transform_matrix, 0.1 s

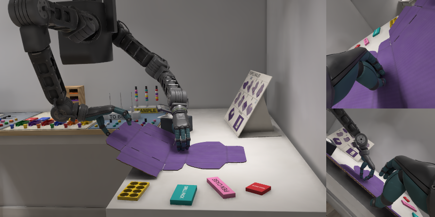R 214 -379 121, 57 18 -80, 76 25 60, 66, tips 15 5 124, 21 86 125, 4 86 125, -12 86 122. L 424 -281 19, 3 -16 -99, -23 96 -17, 8, tips 14 -36 123, 21 -59 126, 4 -60 125, -12 -60 122. Base. Camera 565 -1689 422, -14 98 -17, 99 13 -5
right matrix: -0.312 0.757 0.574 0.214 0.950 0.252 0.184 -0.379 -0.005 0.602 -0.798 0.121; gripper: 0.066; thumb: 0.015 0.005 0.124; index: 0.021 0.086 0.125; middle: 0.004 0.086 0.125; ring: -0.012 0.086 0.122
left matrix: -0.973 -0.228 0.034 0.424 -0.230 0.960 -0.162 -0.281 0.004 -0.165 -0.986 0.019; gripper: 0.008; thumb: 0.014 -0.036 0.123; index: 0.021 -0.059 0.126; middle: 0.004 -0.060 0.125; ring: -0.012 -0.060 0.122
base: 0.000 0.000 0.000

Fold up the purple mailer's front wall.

right matrix: -0.311 0.732 0.606 0.240 0.950 0.242 0.197 -0.380 -0.002 0.637 -0.771 0.161; gripper: 0.060; thumb: 0.015 0.011 0.125; index: 0.021 0.085 0.125; ring: -0.012 0.087 0.122
left matrix: -0.973 -0.230 0.036 0.422 -0.233 0.959 -0.164 -0.279 0.004 -0.167 -0.986 0.009; gripper: 0.010; thumb: 0.014 -0.034 0.124; middle: 0.004 -0.059 0.126; ring: -0.013 -0.060 0.122
